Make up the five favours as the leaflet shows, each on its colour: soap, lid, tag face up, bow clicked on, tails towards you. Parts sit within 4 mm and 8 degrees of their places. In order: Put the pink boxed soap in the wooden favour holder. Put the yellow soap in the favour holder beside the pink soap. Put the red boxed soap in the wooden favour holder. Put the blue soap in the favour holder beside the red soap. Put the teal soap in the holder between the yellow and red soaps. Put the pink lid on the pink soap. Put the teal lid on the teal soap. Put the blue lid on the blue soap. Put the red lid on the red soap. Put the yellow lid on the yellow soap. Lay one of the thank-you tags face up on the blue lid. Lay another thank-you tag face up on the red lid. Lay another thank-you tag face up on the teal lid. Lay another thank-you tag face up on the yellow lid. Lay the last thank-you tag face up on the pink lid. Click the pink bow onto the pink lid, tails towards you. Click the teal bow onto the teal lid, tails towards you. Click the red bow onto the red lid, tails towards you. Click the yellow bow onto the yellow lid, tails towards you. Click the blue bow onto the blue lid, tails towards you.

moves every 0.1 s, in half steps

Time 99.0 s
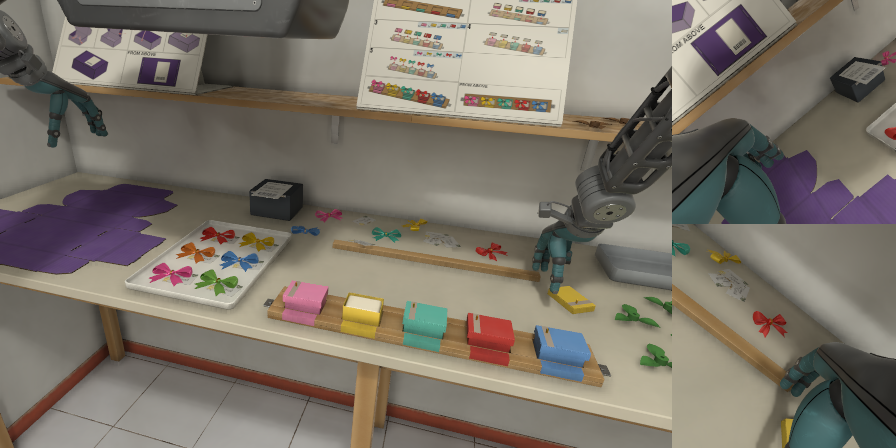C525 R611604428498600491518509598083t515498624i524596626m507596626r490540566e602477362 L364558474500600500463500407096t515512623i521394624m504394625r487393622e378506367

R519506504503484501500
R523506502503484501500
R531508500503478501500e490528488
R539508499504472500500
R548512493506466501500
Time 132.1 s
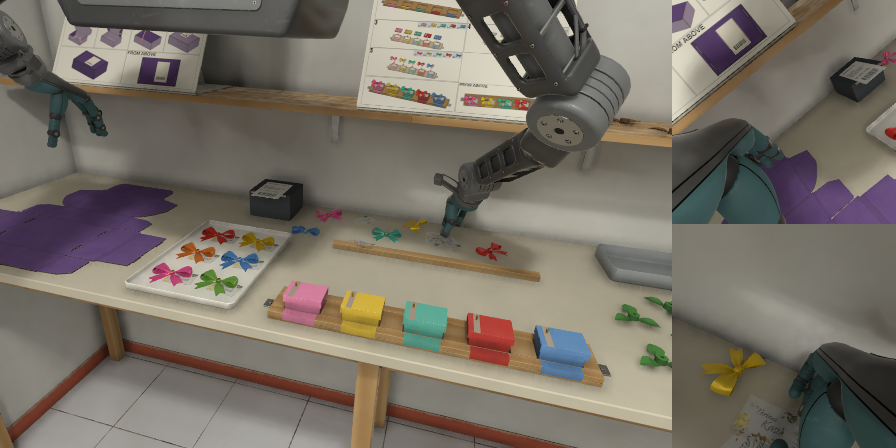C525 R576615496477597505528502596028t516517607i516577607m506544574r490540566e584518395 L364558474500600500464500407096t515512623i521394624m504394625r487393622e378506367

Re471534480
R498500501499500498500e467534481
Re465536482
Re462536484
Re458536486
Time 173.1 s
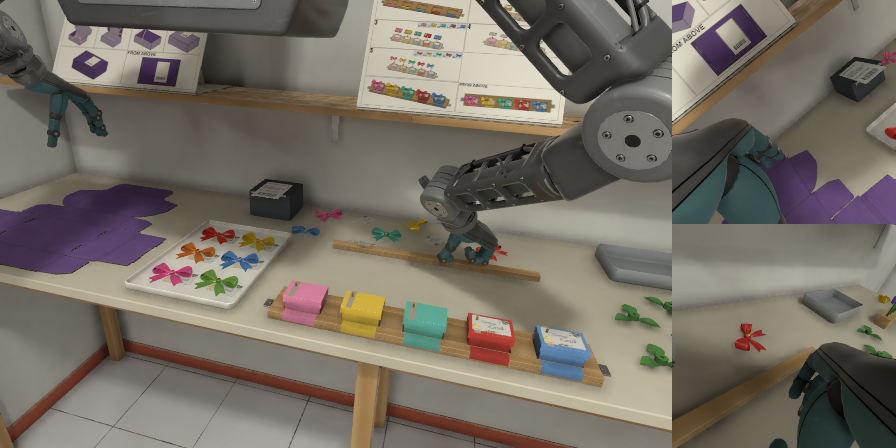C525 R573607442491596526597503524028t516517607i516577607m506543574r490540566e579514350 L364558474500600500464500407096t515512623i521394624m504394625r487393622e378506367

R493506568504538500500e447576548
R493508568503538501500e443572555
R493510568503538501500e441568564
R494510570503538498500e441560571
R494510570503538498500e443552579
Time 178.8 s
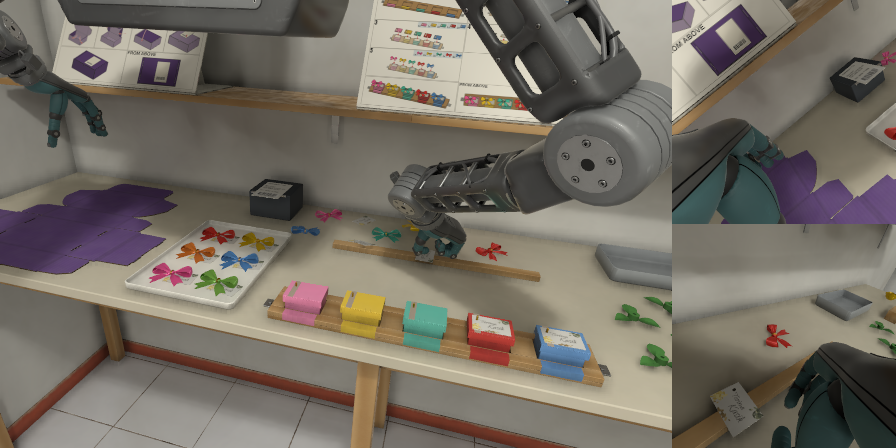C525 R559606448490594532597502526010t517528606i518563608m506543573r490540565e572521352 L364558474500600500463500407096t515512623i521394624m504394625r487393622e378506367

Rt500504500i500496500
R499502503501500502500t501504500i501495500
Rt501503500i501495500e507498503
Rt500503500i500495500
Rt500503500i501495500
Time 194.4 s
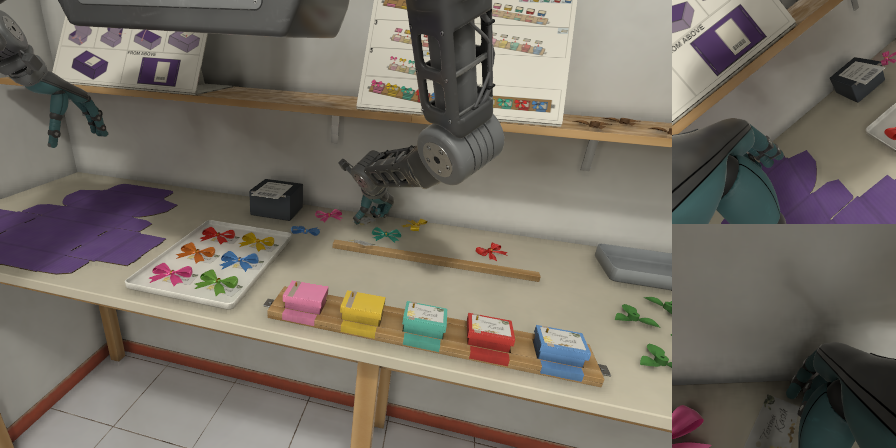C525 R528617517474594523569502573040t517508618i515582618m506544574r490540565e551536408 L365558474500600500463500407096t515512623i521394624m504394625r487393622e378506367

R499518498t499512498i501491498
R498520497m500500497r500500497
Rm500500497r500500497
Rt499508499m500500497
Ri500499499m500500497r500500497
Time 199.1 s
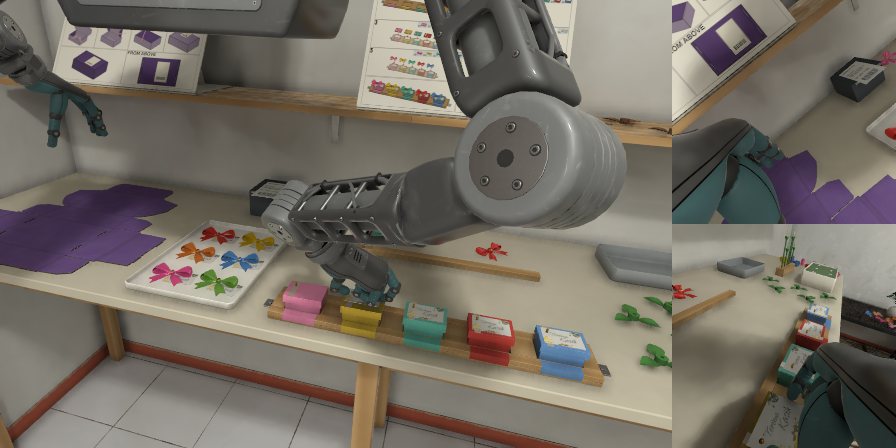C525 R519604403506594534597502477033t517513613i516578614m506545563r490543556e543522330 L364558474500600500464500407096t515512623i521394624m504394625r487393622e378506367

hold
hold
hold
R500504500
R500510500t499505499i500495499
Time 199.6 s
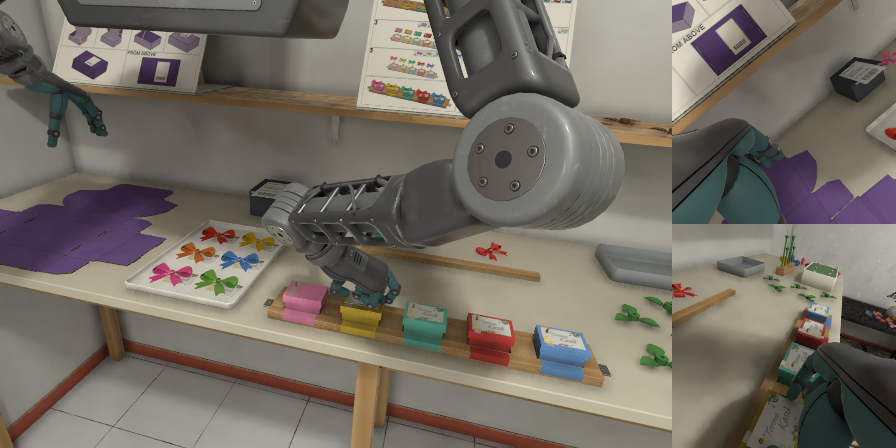C525 R519605403506594534597502477033t517513613i516578614m506545563r490543556e543522330 L364558474500600500463500407096t515512623i521394624m504394625r487393622e378506367

R500506500t500502500i500498500
R498498501t500499502i500501502
R500494500t500498504i500502504
R499492503t499499499i500503500m500499511r500497510
R501490513498504501500t498504497i500498498m500499510r500497509e501506509
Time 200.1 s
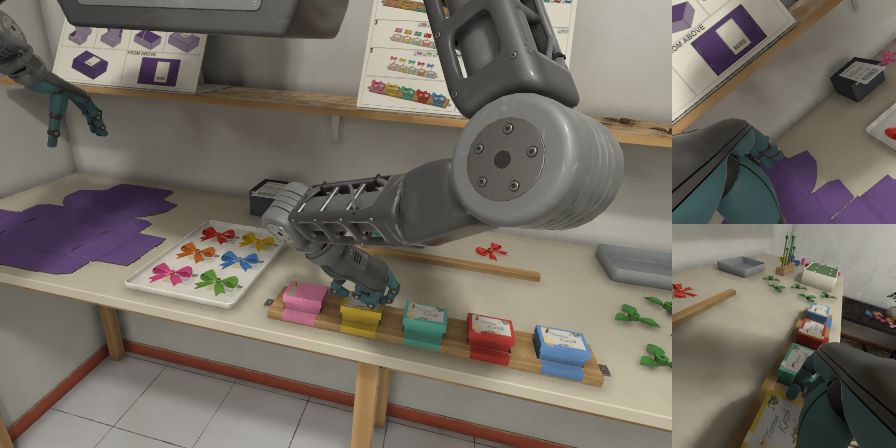C525 R519605403506594533597502477035t516512615i515580616m507544568r490541560e543522330 L364558474500600500463500407096t515512623i521394624m504394625r487393622e378506367

R499486529498508501500t499502494i500500494m500499510r500498509
R501488549498512504500t500503493i501499493
R498492565496516505500i501499494
R500494583496520505500t500499500i499500500e432542538
R501494594496522505500t500504500i500496499m500500498r500500498e422546552
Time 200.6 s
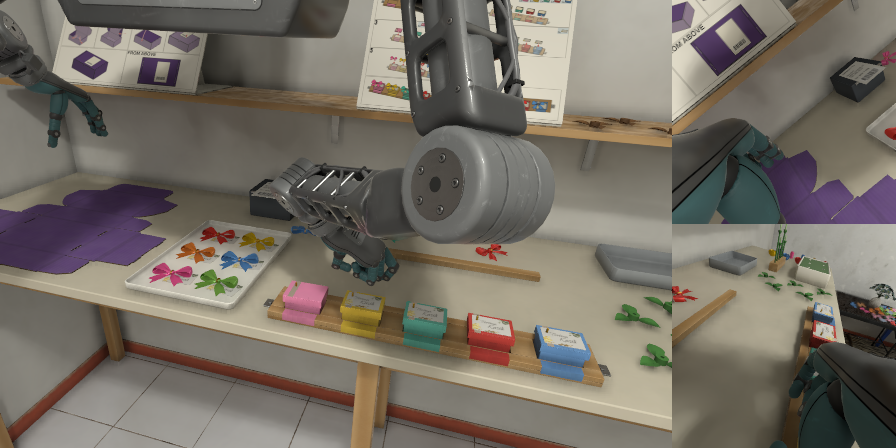C525 R519602420507595530593504463031t516515608i516578610m506543575r490541566e534529337 L364558474500600500464500407096t515512623i521394624m504394625r487393622e378506367

R501496599494524506500t500501499i500499499m500500499r500499500e443552574
R503496602495524508500t501504498i501496498m500500498r500500499e457552593
R505500606497524507500t501506497i501494497m500500497r500500497e457544601
R501506603497524507500t500499500i500501500m500500501r500500501e455536604
R500512602495524508500t500497500e457528608
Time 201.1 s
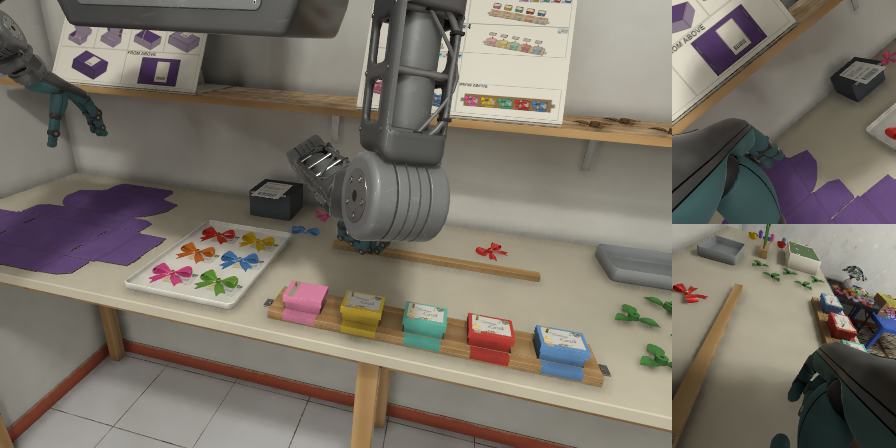C525 R520602444507597525583508445022t516521606i517572606m506543572r490540564e520541361 L364558474500600500464500407096t515512623i521394624m504394625r487393622e378506367

R504514599496524509500e465520610
R503516595498524508500t500498500e489512609
R502518586499522506500e510506605
R503516572499518506500e519500590
R502514556499514506500e517496572
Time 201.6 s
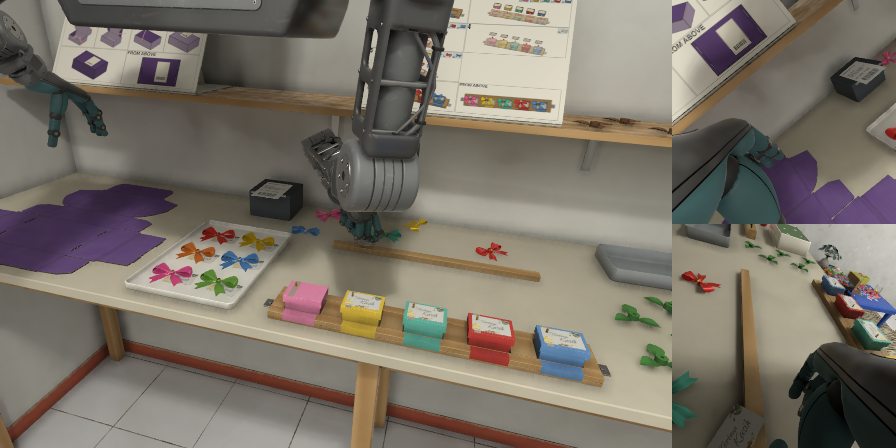C525 R520607468506598521570511429028t516517607i516577608m506543574r490540566e518544389 L364558474500600500464500407096t515512623i521394624m504394625r487393622e378506367

R501510539500508504500e515496550
R502506525499506503500e510496531
R502504511e505498516
R500502504
hold
hold
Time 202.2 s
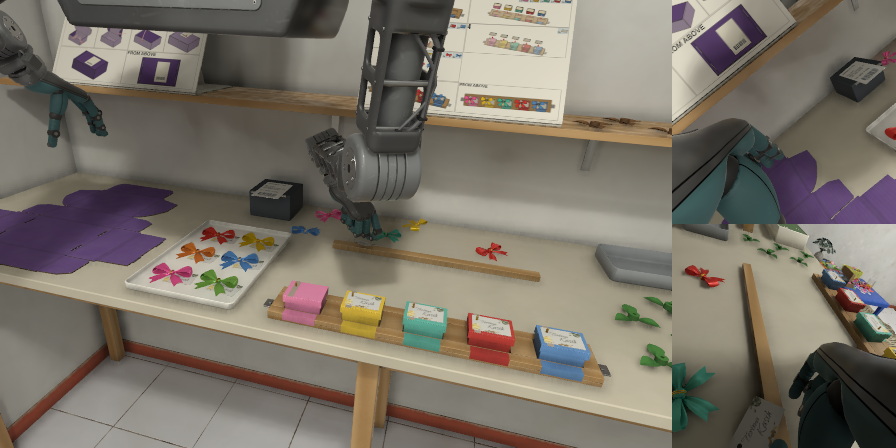C525 R520609474505598520566512426028t516517607i516577608m506543574r490540566e520544398 L364558474500600500464500407096t515512623i521394624m504394625r487393622e378506367

R507502503
R514504508502502499500e520500509
R521512510e529498515
R521518510500502500500e521496515
R511522507e507498512
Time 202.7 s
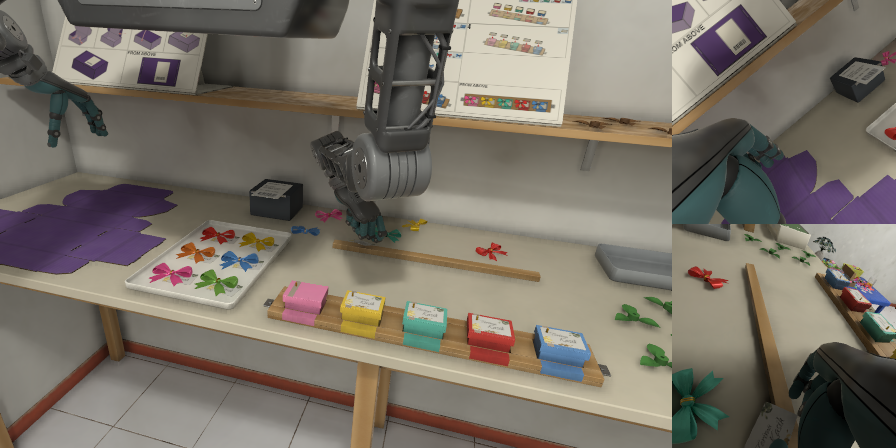C525 R524611476506598521565512425028t516517607i516577608m506543574r490540566e524543400 L364558474500600500463500407096t515512623i521394624m504394625r487393622e378506367

R504524502
R500520500
R498514501
R493508507
R487502513e502494518
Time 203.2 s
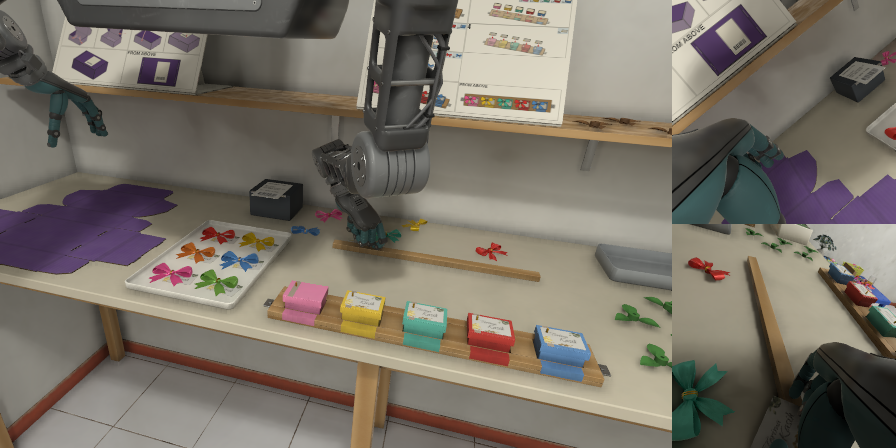C525 R524616476506598520565512425028t516517607i516577607m506543574r490540566e524543402 L364558474500600500463500407096t515512623i521394624m504394625r487393622e378506367

R485502514e508494521
R490502514e507494519
R489502512e505496518
R485502514501500502500e503494519
R487502513e503494519
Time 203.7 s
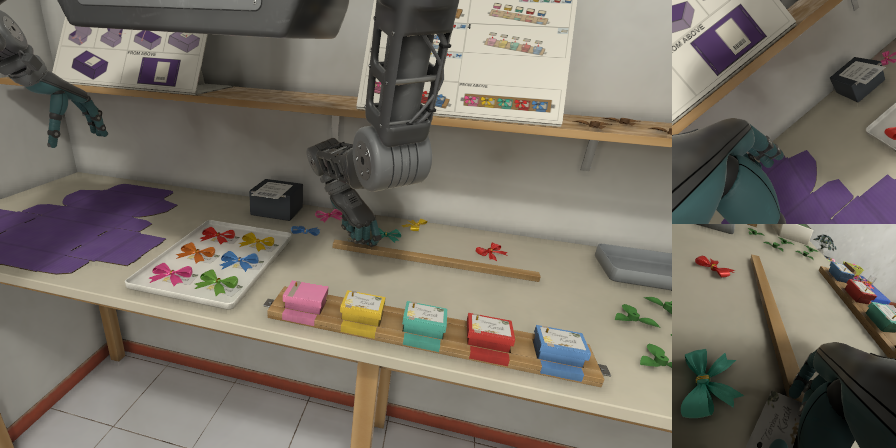C525 R521616480506598520565512425028t516517607i516577607m506543574r490540566e525541407 L364558474500600500464500407096t515512623i521394624m504394625r487393622e378506367

R489504512e503494519
R489508512e501494521
R487508513e499494522
R485510514e498494520
R489506512e500494519
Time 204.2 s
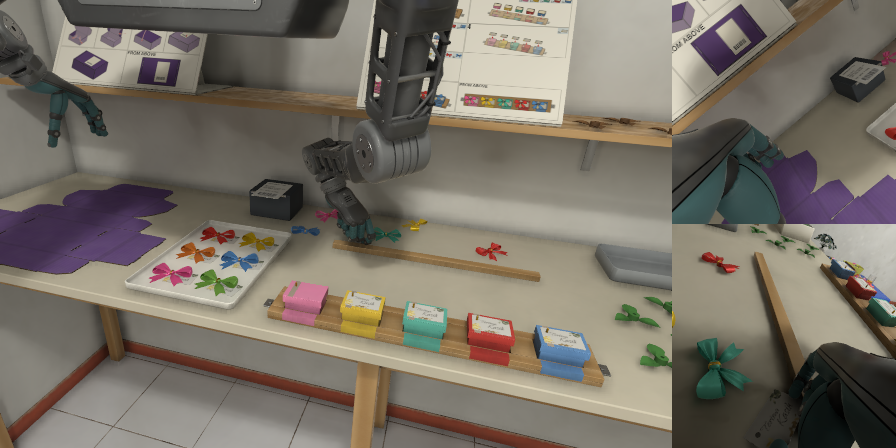C525 R518616484506598520565512425029t516517607i516578607m506543574r490540566e526539413 L364558474500600500464500407096t515512623i521394624m504394625r487393622e378506367

R489510512e500492519
R487512513i500498501e498492520
R490502506e506496510
R498488497e515500498
R504486495i499499500
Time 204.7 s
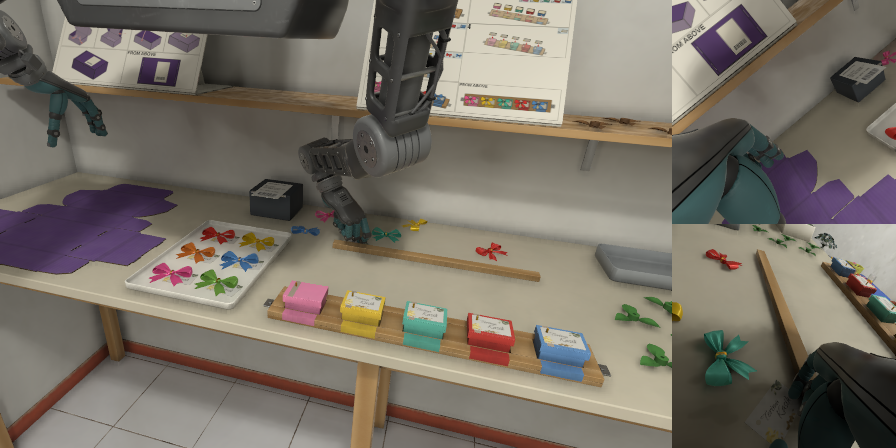C525 R516616486505598520565512425028t516517607i516576608m506543574r490540566e527538416 L364558474500600500464500407096t515512623i521394624m504394625r487393622e378506367

Ri500500499
hold
hold
R501490502499490498500i500501500
R502482499499480498500
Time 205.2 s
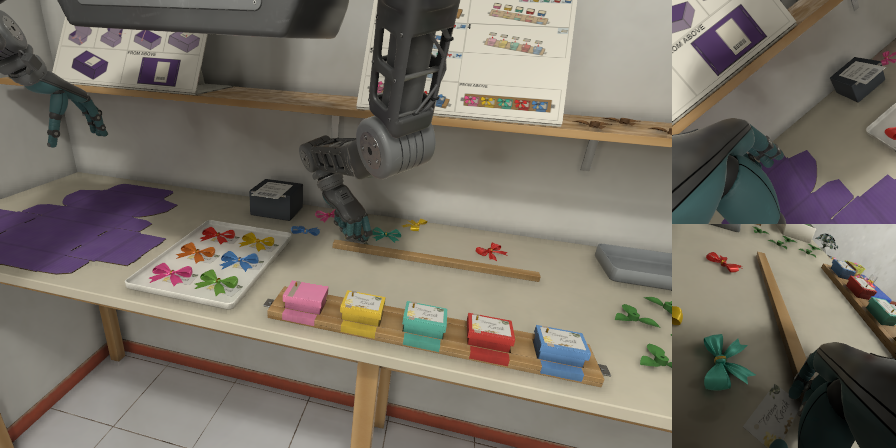C525 R516615486505598520567512427028t516517607i516576607m506543574r490540566e528538416 L364558474500600500463500407096t515512623i521394624m504394625r487393622e378506367

R503486498499472498500
R505496497501468497500
R503500498500464496500
R504502495500464496500
R505502497499464498500
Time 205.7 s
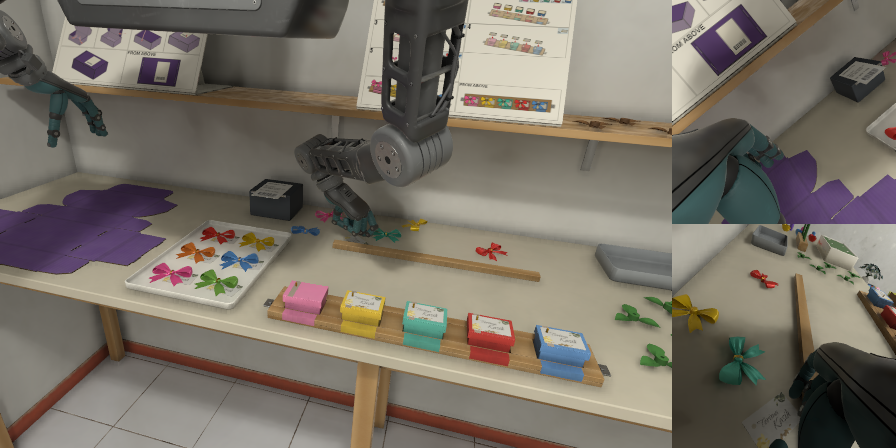C525 R517613485501598521586510449028t516517607i516577607m506543574r490540566e534539411 L364558474500600500464500407096t515512623i521394624m504394625r487393622e378506367

R505500497499464498500e536498486
R506498498501464497500
R506500498502464496500
R504502495501464497500
R502500496501464497500
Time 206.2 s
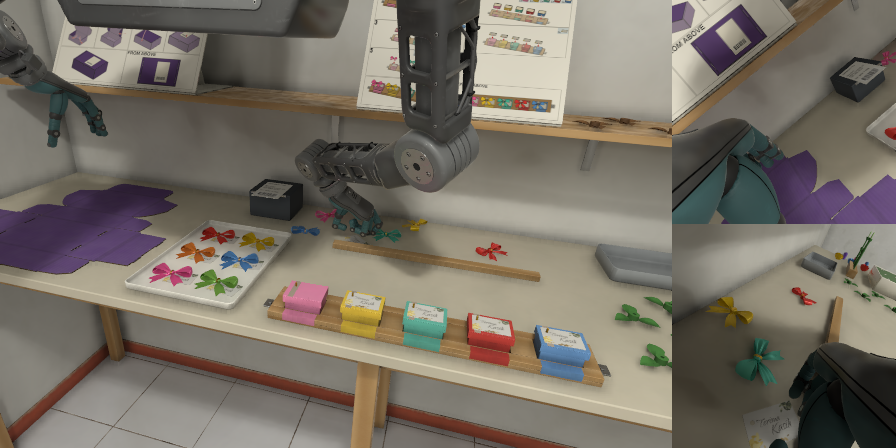C525 R518613484497598521597508478028t516517607i516577607m506543574r490540566e543539407 L364558474500600500463500407096t515512623i521394624m504394625r487393622e378506367

R503500498501464497500
R506500498501464497500
R505500497501464497500e543490489
R505500497502464499500
R506500498503464498500
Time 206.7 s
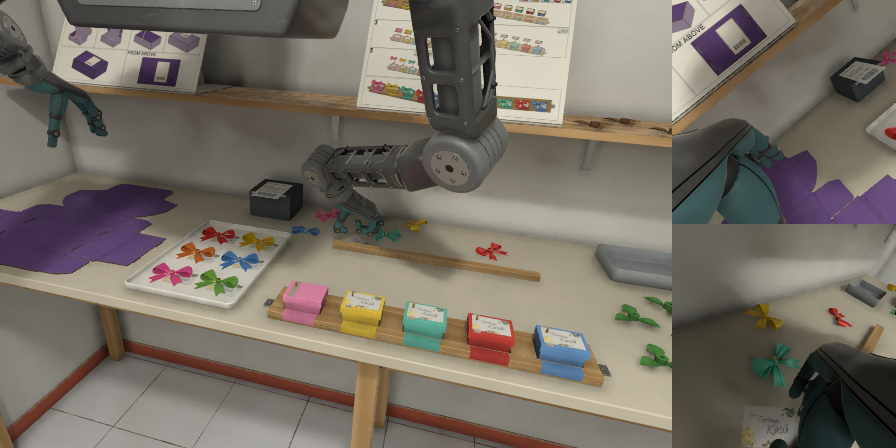C525 R519613483492598520599505514028t516517607i516577607m506543574r490540566e553537404 L364558474500600500464500407096t515512623i521394624m504394625r487393622e378506367

R505500497503464498500
R503500498502464499500
R503502498502464499500
R504506500502470499500
R503512498502478499500e522488498
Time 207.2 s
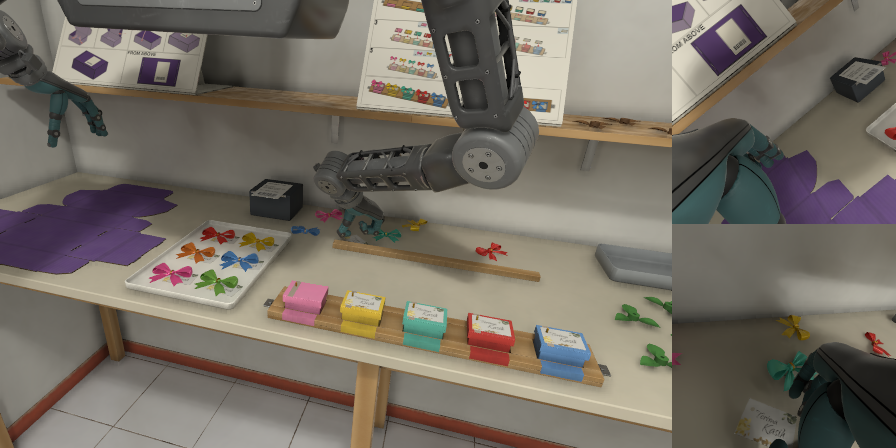C525 R520614483488597519590503543028t516517607i516577607m506543574r490540566e562534400 L364558474500600500463500407096t515512623i521394624m504394625r487393622e378506367

R502508499502488499500
hold
R500500500
hold
R501500502
R495502510
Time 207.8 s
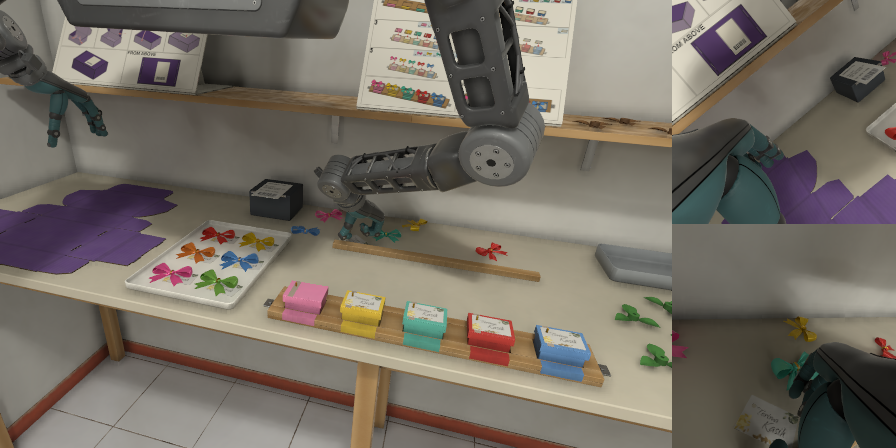C525 R520615483487597519587502550028t516517607i516577607m506543574r490540566e564533400 L364558474500600500463500407096t515512623i521394624m504394625r487393622e378506367

R488502519
R482504528
R482510531
R486516526
R492522514
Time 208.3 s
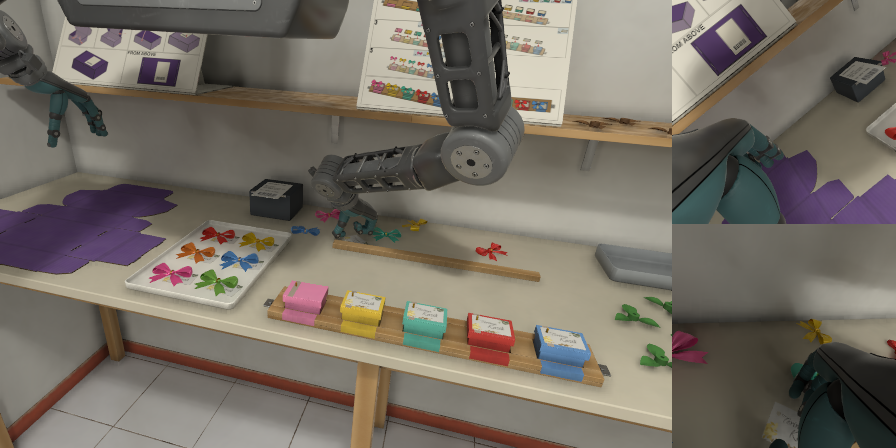C525 R517617489487597519587502550028t516517607i516577607m506543574r490540566e558535405 L364558474500600500464500407096t515512623i521394624m504394625r487393622e378506367

R499522506
R498518501
hold
Rt501505500i500495501
R502510499
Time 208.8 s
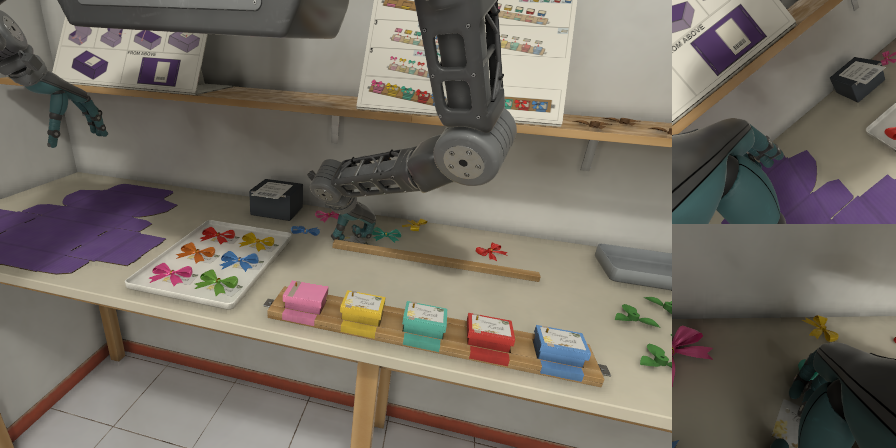C525 R516620490486597519587502550026t516518606i516575607m506543574r490540566e556535406 L364558474500600500463500407096t515512623i521394624m504394625r487393622e378506367

hold
Ri500495500
Rt500502500
Rt500502500i500495500
R497508495498498501500t499499500i500499500r500500499
Rt499503500i500496500m500500498r500500498
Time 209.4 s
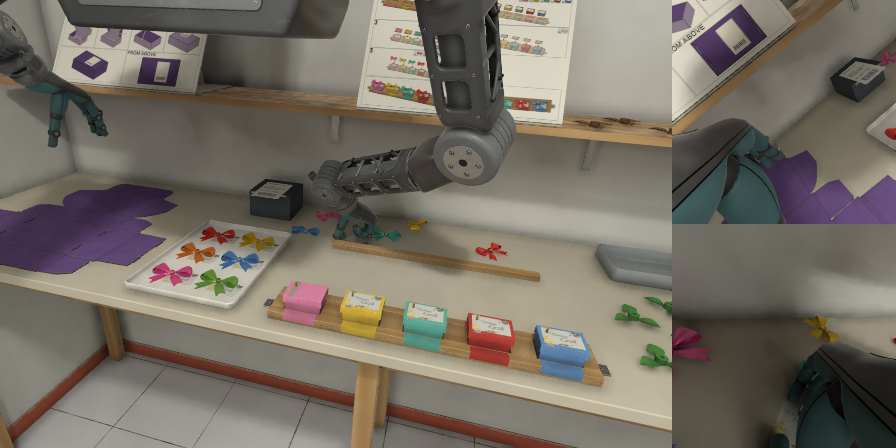C525 R517620490487597519587502550022t517521606i517571607m506543574r490540566e556535406 L364558474500600500464500407096t515512623i521394624m504394625r487393622e378506367

Rt500505499i501494498m500500497r500500497
Ri501494499r500500497
Rt500507499i501492499m500500497r500500497
Rm500500497r500500497
hold
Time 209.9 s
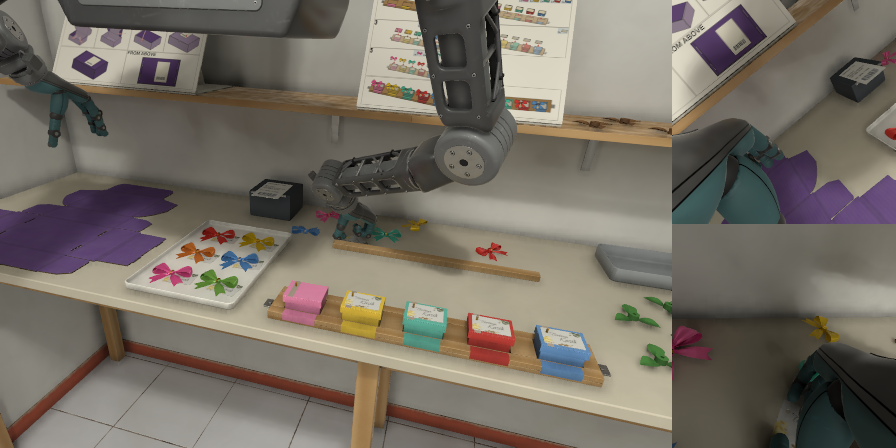C525 R517620490486597519586502550021t517521606i517571607m506544570r490540562e556535406 L365558474500600500463500407096t515512623i521394624m504394625r487393622e378506367

Ri501492498m500500497r500500497
hold
Rm500500497r500501497
R498508497
R498506501m500500497r500501498
R499502506
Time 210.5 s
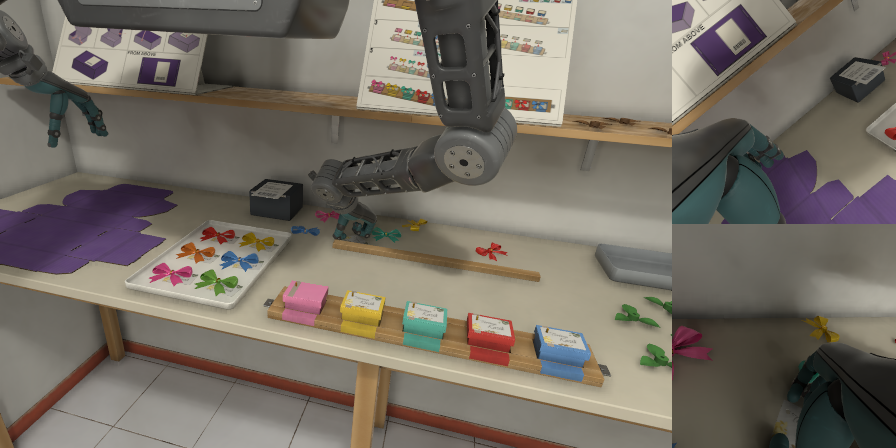C525 R517620490486597519586503550021t517521606i517571607m507544566r490541558e556535406 L364558474500600500463500407096t515512623i521394624m504394625r487393622e378506367

R501498509
R502492511m500501498r500501499
R502484506t500506498i501494498e507494507
R500476500t500503499i501496499r500502499e512492504
R497472492500498500500m500500501r500501501
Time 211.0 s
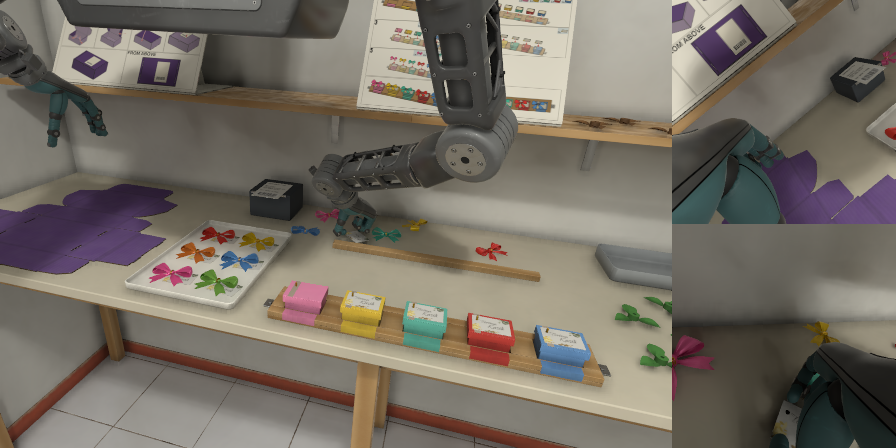C525 R517617492486597518586503550022t517521607i517571608m507545563r490542556e558534407 L364558474500600500463500407096t515512623i521394624m504394625r487393622e378506367

R495470482500496500500m500500502r500500502
R487474461500490500500m500500503
R479478440499482498500
R470482419499476498500e537492458
R466484408500474500500e539488454
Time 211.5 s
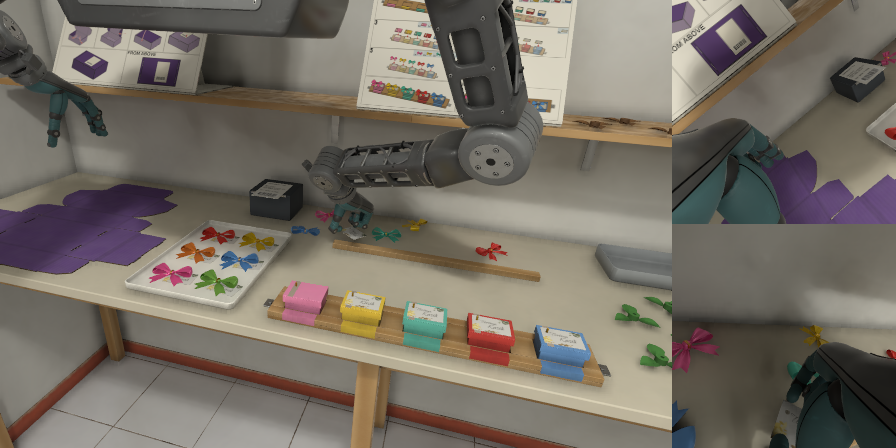C525 R512610480485597516580502561022t517521607i517571608m506545566r490542558e565532400 L364558474500600500464500407096t515512623i521394624m504394625r487393622e378506367

R465482404500474500500t500504498e536486451
R463482400500472500500i500495498m500500499r500500499e533486451
R463482400500472500500t500505498i500494498m500500498e530486455
R463484400498472501500t500506498i501493497r500501498e527484457
R464486402498472501500i501492497e523484457
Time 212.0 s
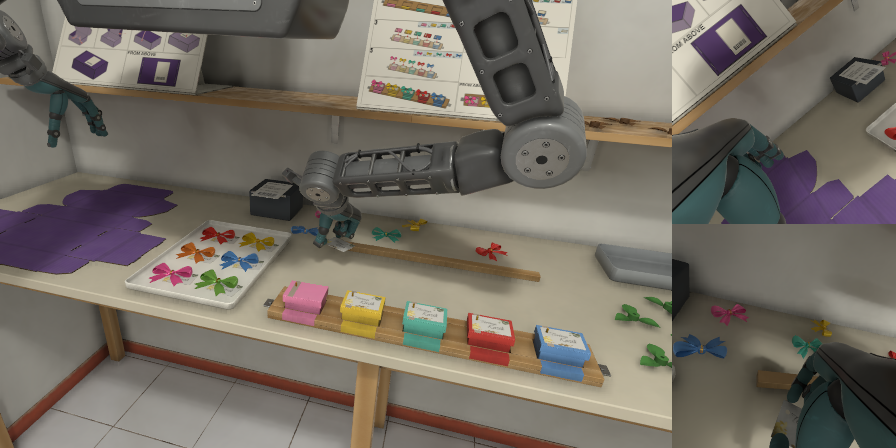C525 R502605453481597512562502579022t517521607i517571608m507545564r490543557e573529387 L364558474500600500463500407096t515512623i521394624m504394625r487393622e378506367

R463490400500470500500t500505498i501493498m500501499e519486459
R463492400500470500500t500503499i501495499e516488462
R463494400500472500500t500502499i501496499m500500501r500499501e511488465
R464496407500474500500r500499502e508490469
R465498411498474501500m500499502e506492472
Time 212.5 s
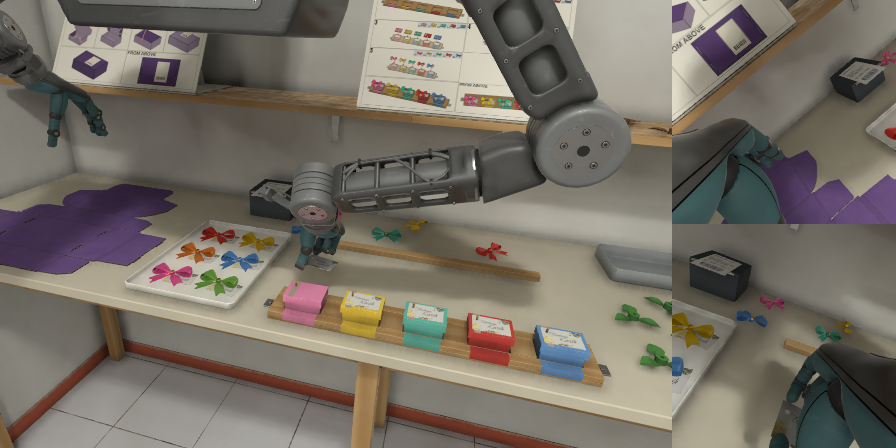C525 R493602429479597508541502591022t517521607i517571608m506545564r490543556e577525377 L364558474500600500463500407096t515512623i521394624m504394625r487393622e378506367

R473502424498478501500e505494478
R479504440500482500500
R483504459500488500500
R489502471498492501500
R496502486
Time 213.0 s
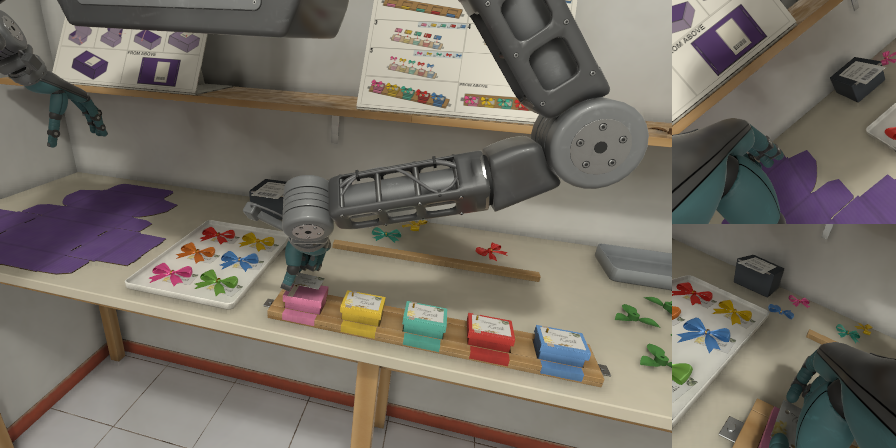C525 R487603412478597503525503597021t517521607i517571608m506544565r490542558e577525373 L364558474500600500463500407096t515512623i521394624m504394625r487393622e378506367

hold
hold
hold
R501504502499498491500
R499510503498496485500
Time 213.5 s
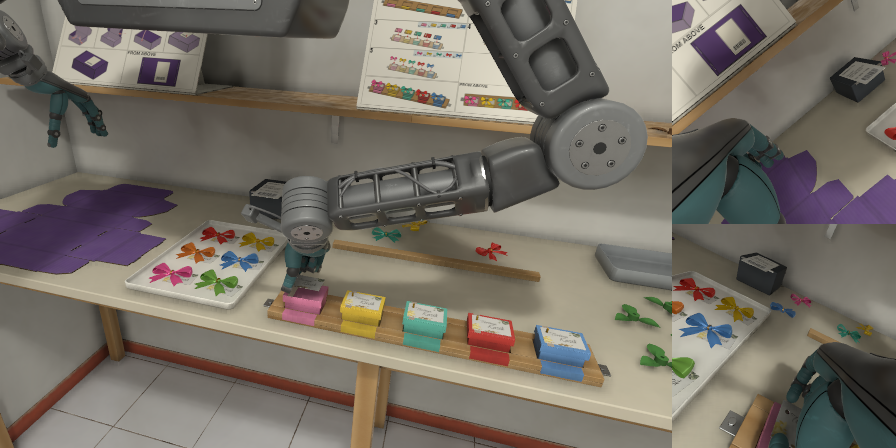C525 R487603412481598502524502597021t517521607i517571608m506544565r490542558e577525373 L364558474500600500464500407096t515512623i521394624m504394625r487393622e378506367

R497512502497496488500
R501512502
R503512501
R500512500
hold
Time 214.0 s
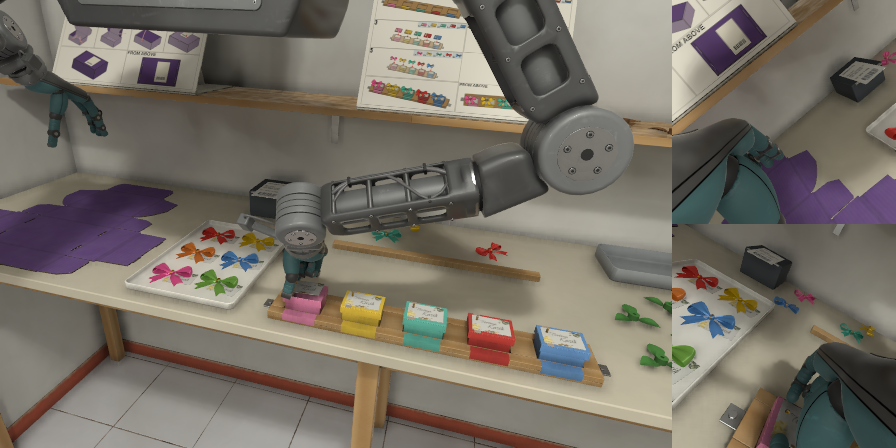C525 R487606412485599501523503597021t517521607i517571608m506544565r490542558e574527374 L364558474500600500464500407096t515512623i521394624m504394625r487393622e378506367

hold
hold
R500506500
R500510500i500497498m500500501r500500501
R500508500t500501500i500499500m500500501r500500501
